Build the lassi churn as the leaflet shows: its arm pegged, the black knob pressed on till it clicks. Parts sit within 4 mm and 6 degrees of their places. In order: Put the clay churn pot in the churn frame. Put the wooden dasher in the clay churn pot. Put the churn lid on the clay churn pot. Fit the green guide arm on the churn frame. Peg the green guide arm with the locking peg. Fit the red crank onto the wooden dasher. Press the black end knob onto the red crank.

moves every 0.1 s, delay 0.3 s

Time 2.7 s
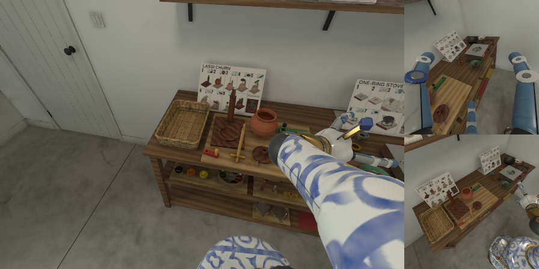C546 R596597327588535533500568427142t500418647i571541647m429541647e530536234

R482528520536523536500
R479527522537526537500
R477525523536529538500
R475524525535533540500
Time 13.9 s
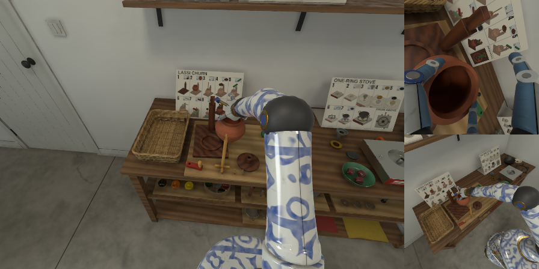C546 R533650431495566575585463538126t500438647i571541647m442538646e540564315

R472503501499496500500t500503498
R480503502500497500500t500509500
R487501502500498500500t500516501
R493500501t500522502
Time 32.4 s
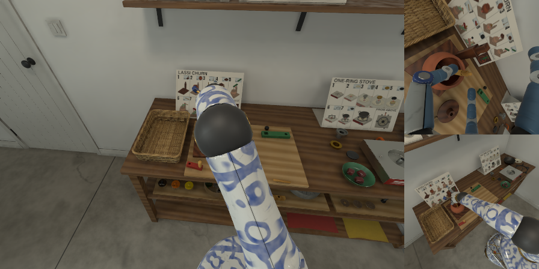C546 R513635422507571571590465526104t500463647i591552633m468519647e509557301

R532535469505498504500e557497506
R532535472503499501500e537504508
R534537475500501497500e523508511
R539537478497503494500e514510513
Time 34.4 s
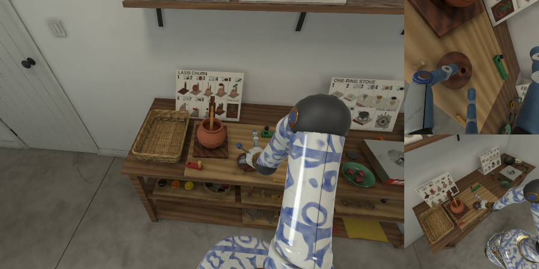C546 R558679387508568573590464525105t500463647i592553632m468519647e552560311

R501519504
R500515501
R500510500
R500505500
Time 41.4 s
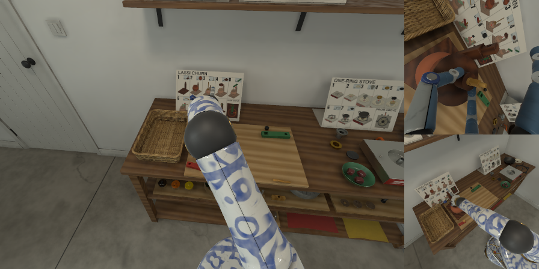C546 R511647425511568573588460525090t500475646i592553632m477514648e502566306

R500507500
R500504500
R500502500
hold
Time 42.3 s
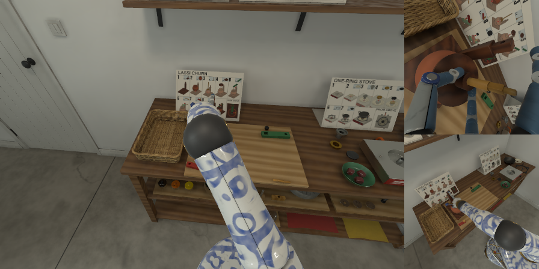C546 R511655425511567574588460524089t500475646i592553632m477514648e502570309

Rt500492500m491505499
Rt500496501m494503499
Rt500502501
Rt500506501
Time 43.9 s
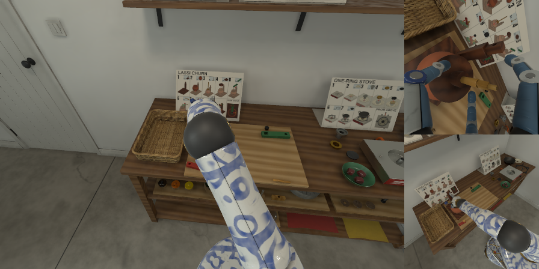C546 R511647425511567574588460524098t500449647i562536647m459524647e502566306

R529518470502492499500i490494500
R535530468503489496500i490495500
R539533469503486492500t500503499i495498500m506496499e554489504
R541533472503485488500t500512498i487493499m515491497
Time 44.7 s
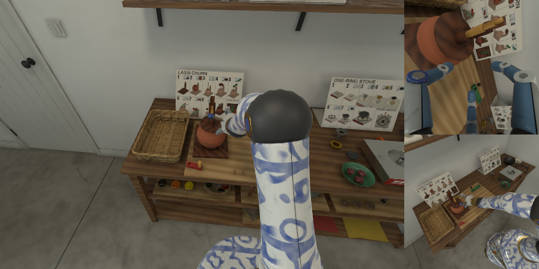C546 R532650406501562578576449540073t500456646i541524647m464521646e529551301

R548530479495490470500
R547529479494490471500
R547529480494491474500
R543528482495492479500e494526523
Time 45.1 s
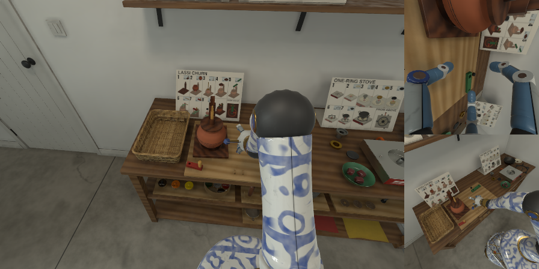C546 R551663396508563578543428554077t500453647i540523647m460523647e531555306

R537525483496493485500e499525522
R527519486498495490500e503519516
R519513491499497495500e505514511
R510507495499499498500e503508506
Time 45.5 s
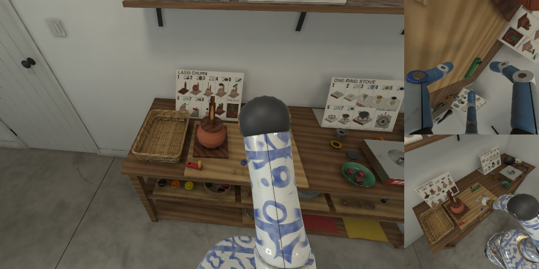C546 R571676388520563575507423563078t500453647i541523647m459524647e528564315

Re501502502
hold
hold
hold
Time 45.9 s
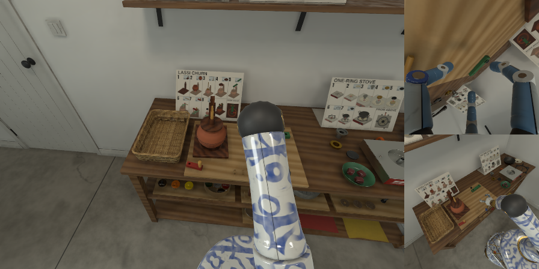C546 R579682383522563574496425565078t500453647i541523647m459524647e530570320

B504499500
B510498500
B517497500
R500501501 B523495500
B529494500
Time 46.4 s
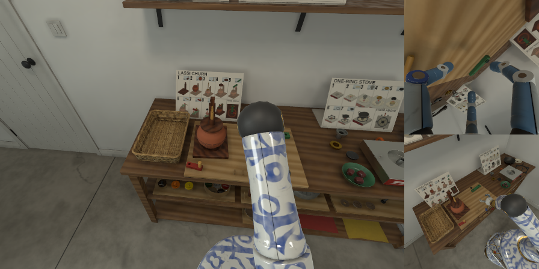C546 R579682383522563574496425565078t500453647i541523647m459524647e530570320

B534493500
B539492500
B542491500
B544491500
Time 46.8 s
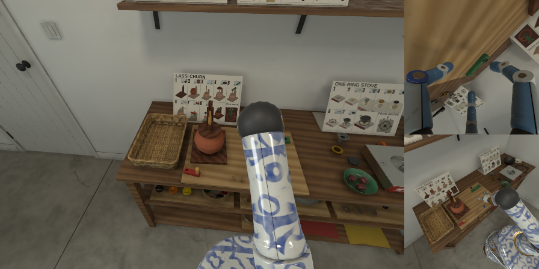C546 R579682383522563574496425566078t500453647i541523647m459524647e529570318

B545491501
B544491501
B543491500
B540492500
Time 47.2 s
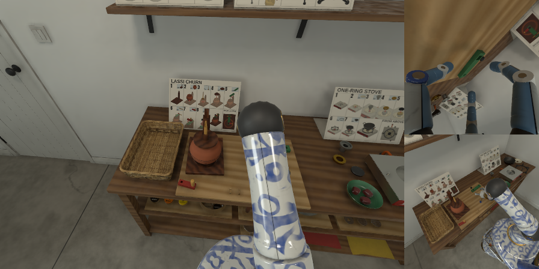C546 R579682383522563574496425566078t500453647i541523647m459524647e530570320

B536493500
B531494500
B526495500
B519496500
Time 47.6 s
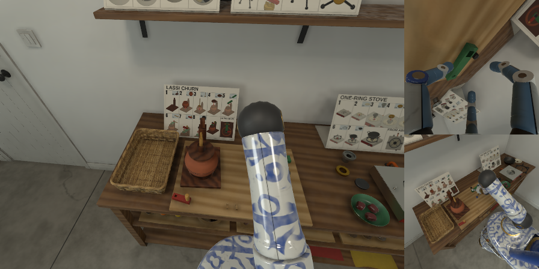C546 R579682383522563574496425566078t500453647i541523647m459524647e529570318

B512497500
B505499500
hold
hold
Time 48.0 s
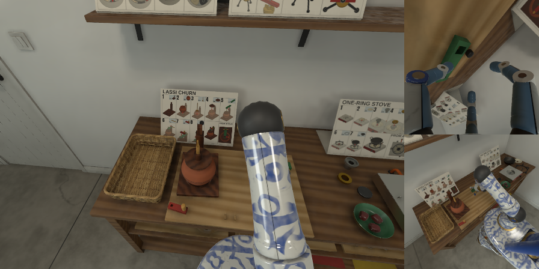C546 R579682383522564574496425566078t500453647i541523647m459524647e529570319

hold
hold
R501501503492500503500
R502503505484500505500
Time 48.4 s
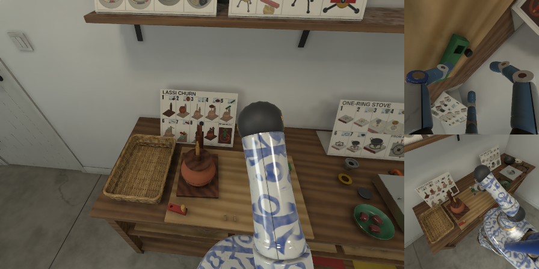C546 R579682383522563574496425566078t500453647i541523647m459524647e530570320

R504505506479500507500
R504507506476500507500
R506505506478500506500
R508501507483500504500
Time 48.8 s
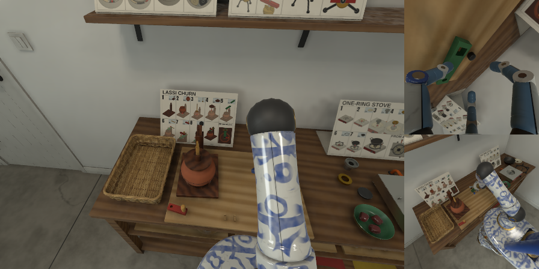C546 R579684384519574564500435576078t500453646i541523647m459524647e534567318

R507498507486500504500
R504502506484500505500
R503509506480500507500
R502515506477499508500
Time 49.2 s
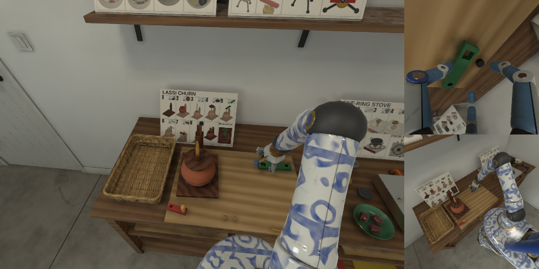C546 R582686386514590541505459591078t500453646i541523647m459524647e562564311

R502520505478499508500
R501523504482500506500
R500523502490500503500
R500520500496500501500
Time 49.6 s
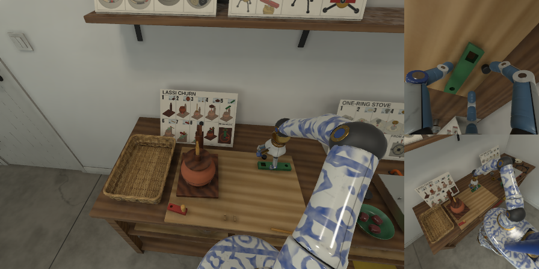C546 R583691388504599513507487599078t500453646i541523647m459524647e581578312

R500514499
R500509500
hold
R500501500
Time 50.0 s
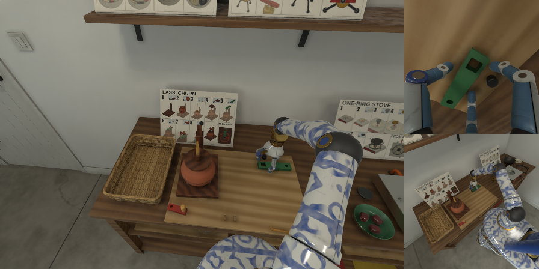C546 R583700388500600499508501600078t500453646i541523647m459524647e582593319

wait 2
R500500500t500504500i496499500m503498500
R499500500t500510500i492496500m508495500
Rt500512500i489494500m510494500
Rt500512500i490494500m511494500
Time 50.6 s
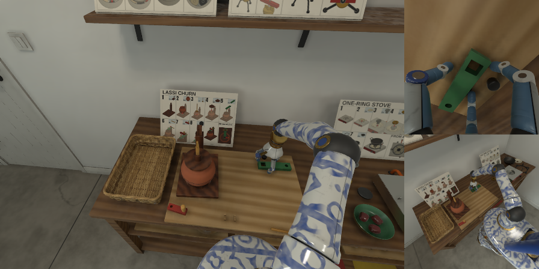C546 R583702388500600500507500600078t500453646i541523647m459524647e582594320

Rt500512500i490494500m511494500
Rt500512500i490494500m511493500
Rt500499500i489493500m500499500
Rt500505498i496496498m504496498
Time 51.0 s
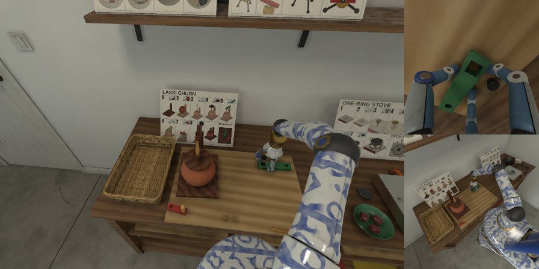C546 R583702388500600500507500600057t500465647i531518647m468518647e582594320

Rt500512495i491492495m511491494
Rt500520493i488489492m518488491
Rt500520493i487488493m517487492
Ri491488495m510488495
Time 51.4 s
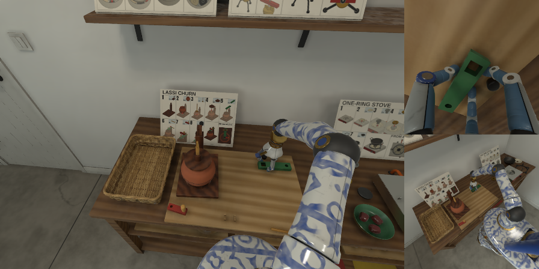C546 R583702388500600500508500600047t500466647i524516647m474516647e582594320

Rt500518494i491490495m508489495
hold
hold
hold
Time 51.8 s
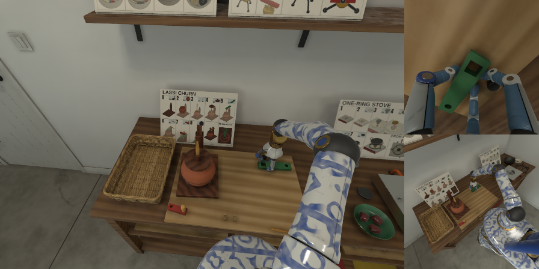C546 R583702388500600500508500600036t500467647i517515644m485515643e582594320

hold
R497492500501501500500
R493484501501503500500
R484475502500506500500
R475470503499510501500
R466466505500515501500
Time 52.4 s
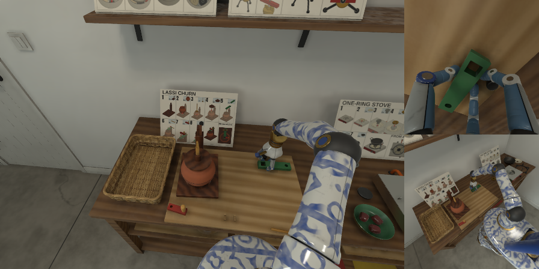C546 R582700388500600501509499600035t500467647i516515643m485515643e581593319

R461466504500520501500
R459465504499523501500
R459465504499525501500e477480499
R459465503499527501500
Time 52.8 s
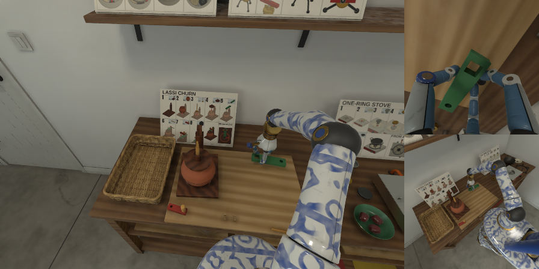C546 R571687390499600501526499597035t500467647i516515643m485515643e576584319

R460465502499528501500
R460464502499529502500
R460464502499529502500
R460463502499529501500
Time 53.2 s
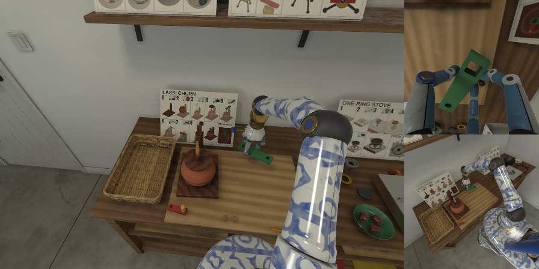C546 R554673392498600500560501580035t500467647i516515643m485515643e566575318

R460463502499529501500
R461464502499527501500
R462464503499525501500i494490496
R461465503499523501500
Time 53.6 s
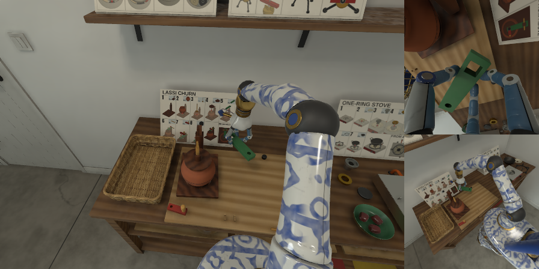C546 R537657393496600501587503548035t500467647i516515643m485515643e554568317

R460466503499522502500
R463469503499518501500e481503503
R467472503499514501500
R474479503499509500500
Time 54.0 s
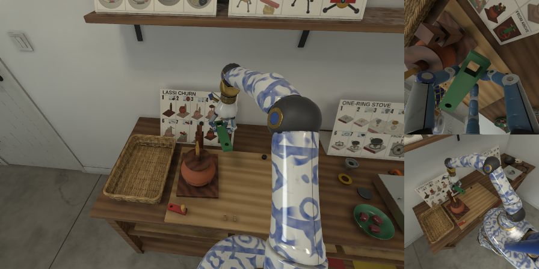C546 R522644394495600501598504518035t500467647i516515643m485515643e544564315

R482486502499506500500
R491493501
hold
hold
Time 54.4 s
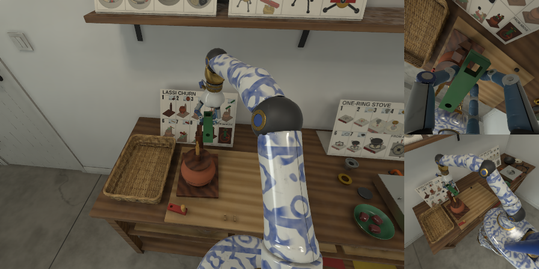C546 R507632395495600501600505496035t500467647i516515643m485515643e536565317

R494501496499500501500i495489496
R487501492497500501500
R485502491497500500500
R486503492497500500500i493490496
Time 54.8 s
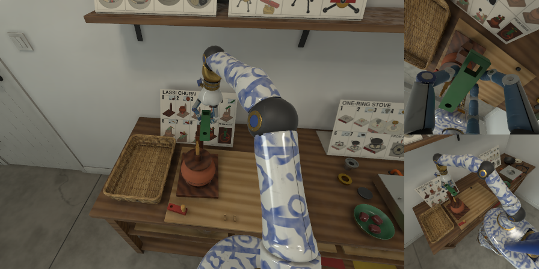C546 R506631395494600500600506494035t500467647i516515643m485515643e534566317

R491505494
R495506496
R497507498
R499509499
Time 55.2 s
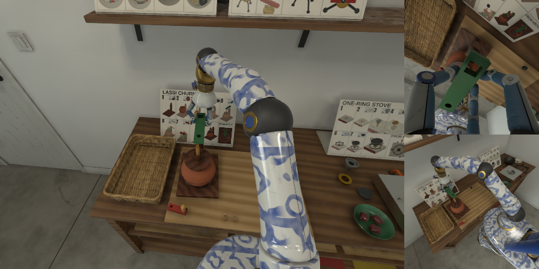C546 R500632392494600496600506493035t500467647i516515643m485515643e532566317

R500513500
R501514500
R500513500
R500510500
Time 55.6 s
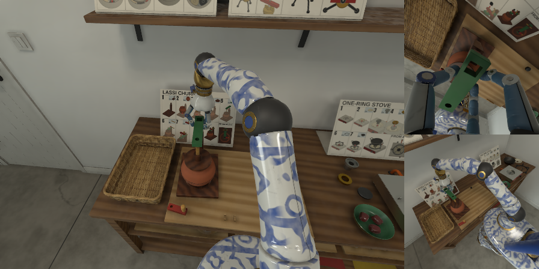C546 R499636391494600496600506493035t500467647i516515643m485515643e532566317

R500506500
R500503500
R500501499
hold
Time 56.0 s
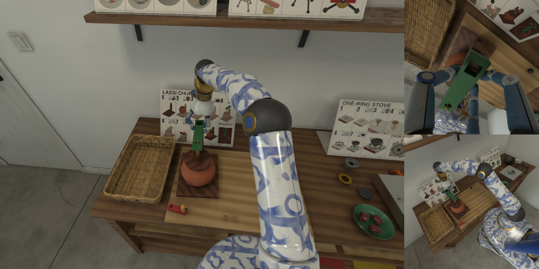C546 R499641391494600496600506494035t500467647i516515643m485515643e532567318

R501500499
R501500499
hold
R501500500
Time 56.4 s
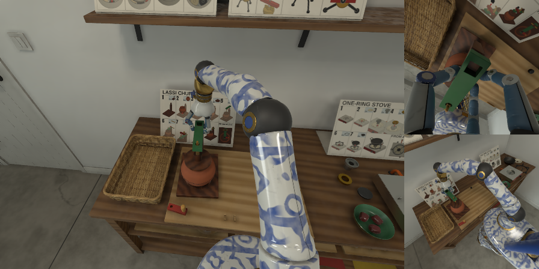C546 R499642391494600496600506494035t500467647i515515643m485515643e532567318

R500501500
R500502500
R500503500
R500503499
R500502499
hold
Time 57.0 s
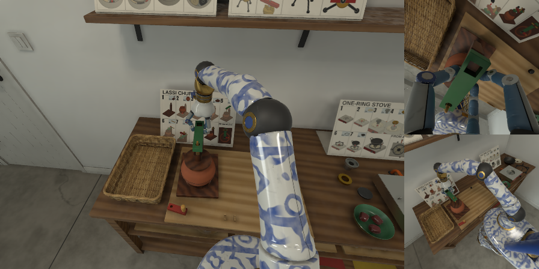C546 R499642391494600496600506493035t500467647i515515643m485515643e532567318

hold
hold
R500502500498500500500
R500505500496500501500
R500509500496500501500
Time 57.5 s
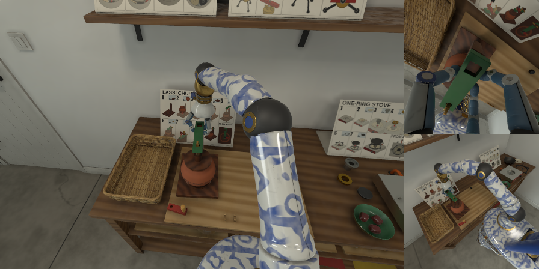C546 R499643391494600496600506493035t500467647i515515643m485515643e532568318

R500510500
R500511500499500500500
R500511499
R500510499
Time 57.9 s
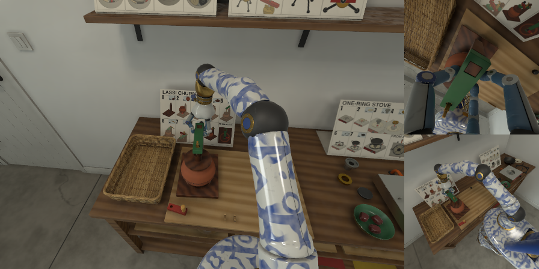C546 R499646391493599492600507493035t500467647i515515643m485515643e532570320

R500508499501500500500
R500506499
R500504499
R500502500
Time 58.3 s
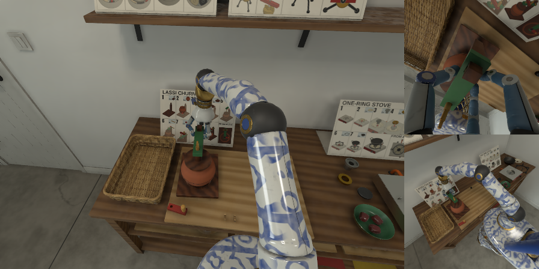C546 R499651391493599492600507493035t500467647i515515643m485515643e532572321

R500501500
hold
Ri496490497
Rt500517494i496491497m506490496
Rt500509499i503495502m499494501
Rt500489504i521509508m480508508
Rt500465504i539518508m461518508
Rt500457500i544522504m456522504
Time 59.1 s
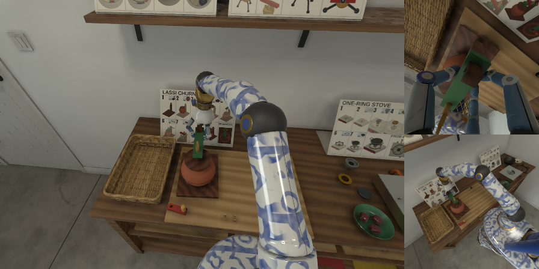C546 R499652391493599493600507493034t500467647i515515643m485515643e532572321

R500500500501500500500t500465497i535517498m464517498
Rt500481496i524511495m475512495
Rt500491497i514506496
Rt500495498
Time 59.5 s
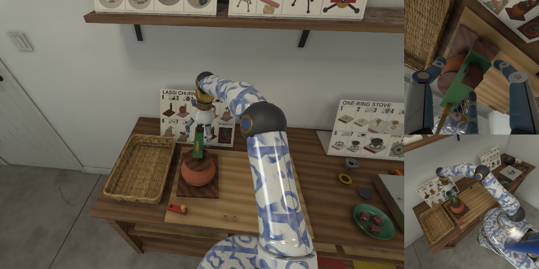C546 R499652391493599493600507493112t500431651i552533651m448533652e532572321

hold
R500498499t500505499i499499499m501499499
R500493500t500512500i493496500m507496499
R501487499t500513500i490494500m510494499
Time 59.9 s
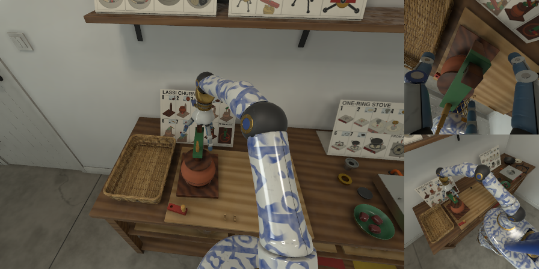C546 R499652391493600493600507493142t500418647i570541647m430541647e532572321

R506482496501499500500t500511500i490494500m509494500
R512480491502499500500t500507500i491495500m509494500
R521483484505500501500t500505500i491495500m510494500e520469476
R528489478509499501500t500504500i491495500m510495500e525460464
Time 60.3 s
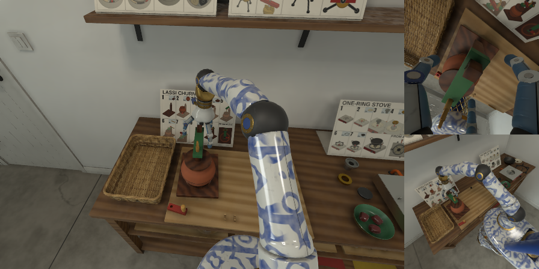C546 R499649391493600494600507493127t500430647i562536647m438536647e532571320

R534495473514498501500t500505500i491495500m510495500e524456452
R536500470518498501500t500506500i491495500m510494500e520457444
R536504468521497500500t500508500i491494500m510494500
R535508467522496499500t500508500i490494500m510494499
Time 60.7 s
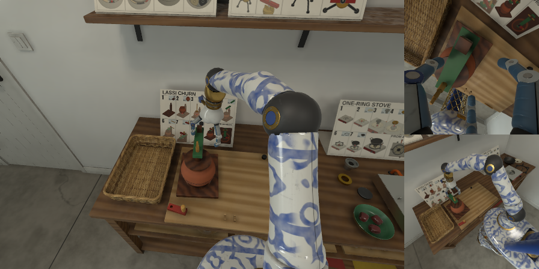C546 R508643384492600504600509496106t500437647i552530647m449530647e539559310

R533511468521496497500t500508499i490494496m510494494
R533514469518495495500t500508500i490494492m510494490
R532516469513494493500t500508500i490494488m511494487
R531517470507494492500t500510496i490494489m510494491
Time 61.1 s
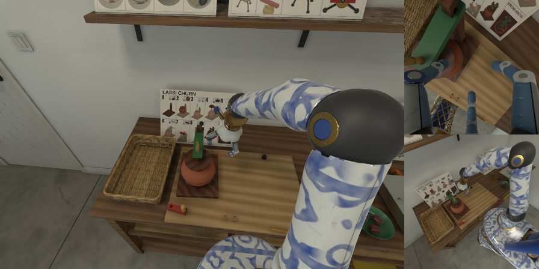C546 R523645372491594534600508503083t500446647i541524647m460523646e545542287

R529518471502493491500t500512492i490495493m510494495
R529520472498493490500t500512489i490495497m509495499
R529520472493492490500t500512490i492496499m505497500
R529520472489491491500t500510493m504498499
